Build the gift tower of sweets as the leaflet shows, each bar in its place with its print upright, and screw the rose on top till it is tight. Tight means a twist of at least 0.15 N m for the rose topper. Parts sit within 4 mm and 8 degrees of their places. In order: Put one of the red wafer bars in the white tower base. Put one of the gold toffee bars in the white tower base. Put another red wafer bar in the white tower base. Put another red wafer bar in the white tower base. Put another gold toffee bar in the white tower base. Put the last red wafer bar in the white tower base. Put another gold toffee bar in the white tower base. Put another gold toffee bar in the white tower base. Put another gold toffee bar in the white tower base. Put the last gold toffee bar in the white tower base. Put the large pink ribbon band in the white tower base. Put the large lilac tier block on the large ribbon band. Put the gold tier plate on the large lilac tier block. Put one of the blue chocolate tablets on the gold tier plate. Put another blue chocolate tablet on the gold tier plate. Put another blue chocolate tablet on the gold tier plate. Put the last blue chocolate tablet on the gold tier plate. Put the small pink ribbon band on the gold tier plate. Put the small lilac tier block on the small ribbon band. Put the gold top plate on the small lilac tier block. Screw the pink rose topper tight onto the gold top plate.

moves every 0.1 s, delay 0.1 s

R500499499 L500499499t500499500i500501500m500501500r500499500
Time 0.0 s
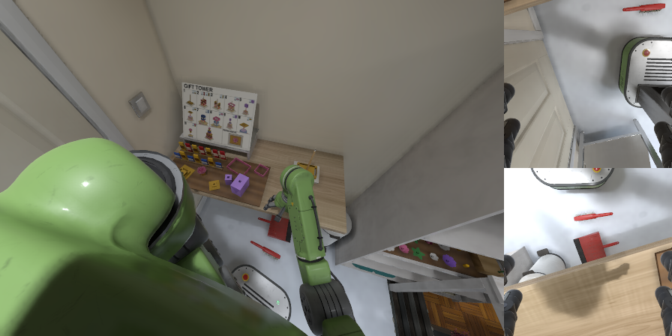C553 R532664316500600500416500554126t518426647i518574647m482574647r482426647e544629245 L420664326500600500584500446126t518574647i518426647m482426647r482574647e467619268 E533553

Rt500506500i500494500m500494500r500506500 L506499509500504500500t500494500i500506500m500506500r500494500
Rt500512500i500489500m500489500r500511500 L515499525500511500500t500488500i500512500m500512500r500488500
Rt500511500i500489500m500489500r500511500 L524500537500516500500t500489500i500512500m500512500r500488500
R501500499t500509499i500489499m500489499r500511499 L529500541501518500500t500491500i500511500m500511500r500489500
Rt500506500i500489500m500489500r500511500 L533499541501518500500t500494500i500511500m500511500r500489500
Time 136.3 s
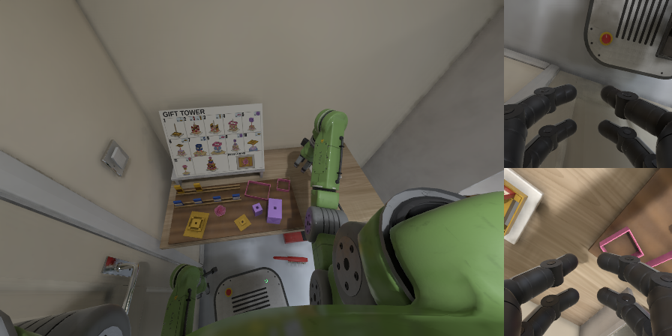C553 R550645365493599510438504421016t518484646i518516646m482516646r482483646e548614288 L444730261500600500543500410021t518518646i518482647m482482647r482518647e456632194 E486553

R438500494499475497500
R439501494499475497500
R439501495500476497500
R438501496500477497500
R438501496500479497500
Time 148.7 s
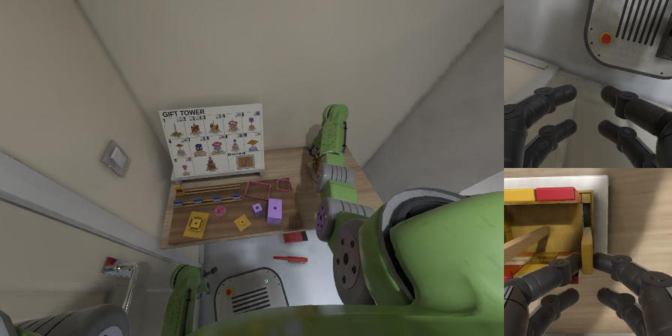C553 R584665394502600498401501487005t518490647i518510647m482516646r482483646e563609321 L444730261500600500543500410021t518518646i518482647m482482647r482518647e456632193 E486553

Rt500488498i500507499
R500499498t500496500i500505500
Rt500503501i500501500
Rt500506501i500499500
Rt500505501
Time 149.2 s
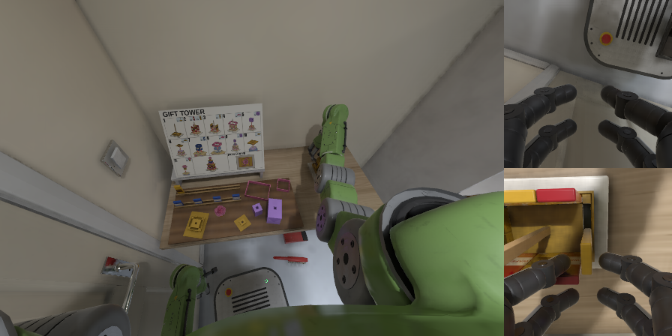C553 R584665394502600498401501487022t518480646i518518646m482516646r482483646e563609321 L444730261500600500543500410021t518518646i518482647m482482647r482518647e456632193 E486553

hold
hold
hold
R499485499
R496471498
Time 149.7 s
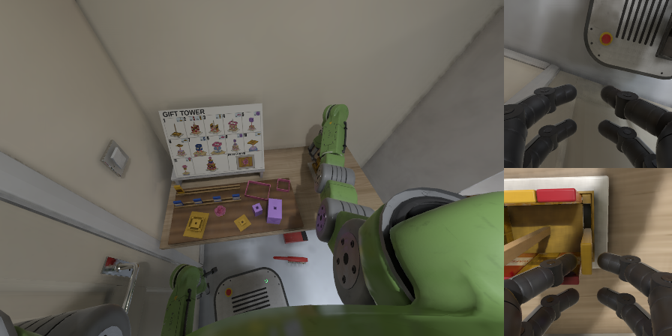C553 R584663394502600498401501487017t518483647i518517646m482516646r482483646e563608321 L444730261500600500543500410021t518518646i518482647m482482647r482518647e456632193 E486553

R480467492
R463471484
R451475480
R446478479e475494482 Le500501500
R444482480499498501500
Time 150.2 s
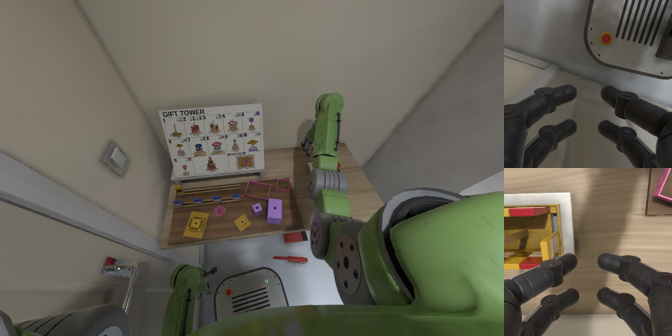C553 R566648387502600499401502487017t518483647i518516646m482516646r482483646e554609315 L444730261500600500543500410021t518518646i518482647m482482647r482518647e457632193 E486553

R443485480499496501500
R442489480500489500500
R442490480500482500500
R442492480500477500500
R441495480501473500500
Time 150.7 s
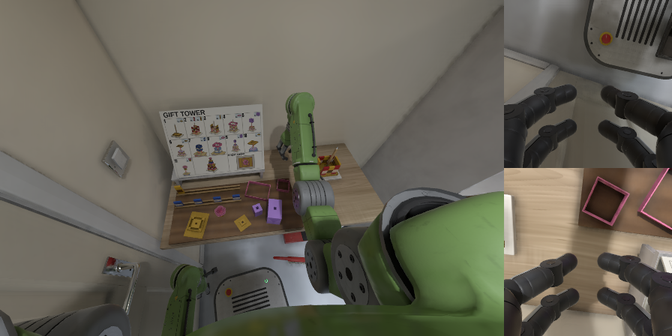C553 R535642377503600501407503463017t518483647i518516646m482516646r482483646e540608304 L444730261500600500543500410021t518518646i518482647m482482647r482518647e457633193 E486553

R441497481502471500500
R441499482502469501500
R441500483502467501500
R442502483502467501500
R443503483502468502500
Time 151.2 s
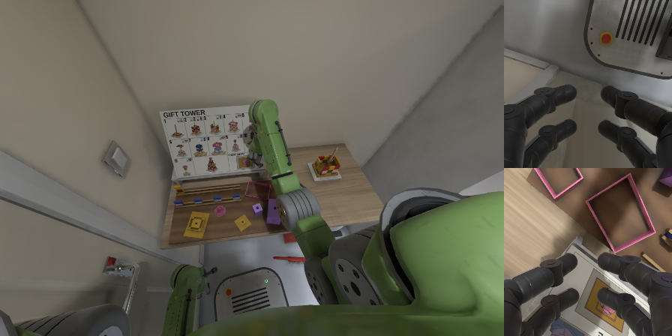C553 R503642368501600506443506418017t518483647i518516646m482516646r482483646e529609298 L444730261500600500543500410021t518518646i518482647m482482647r482518647e457633193 E486553

R443504484502468502500
R443506485502469502500
R442506485501471502500
R442507486501474503500
R443508486501478503500
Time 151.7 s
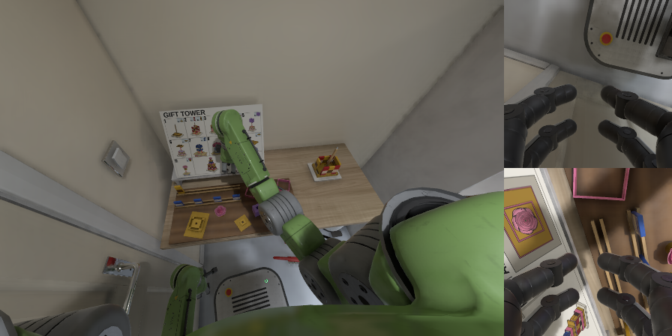C553 R471646360494600507495507400017t518483647i518516646m482516646r482483646e517610297 L444730261500600500543500410021t518518646i518482647m482482647r482518647e457633193 E486553

R443509487501484502500
R442509487501490502500
R442509488501495502500
R443509488
R444508489
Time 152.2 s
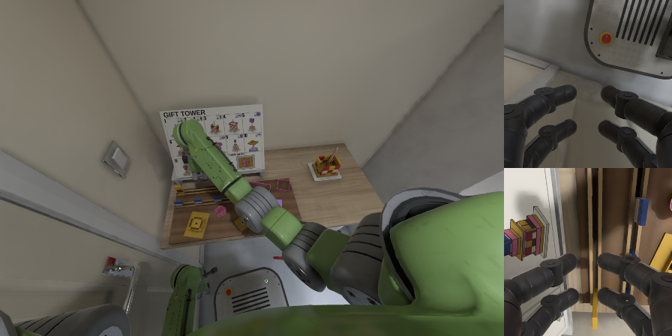C553 R440651353492599506513507401017t518483647i518516646m482516646r482483646e500607298 L444730261500600500543500410021t518518646i518482647m482482647r482518647e457633193 E486553

R447507490
R457505492
R468504494
R483507497
R496510499e498482500 Le499500500
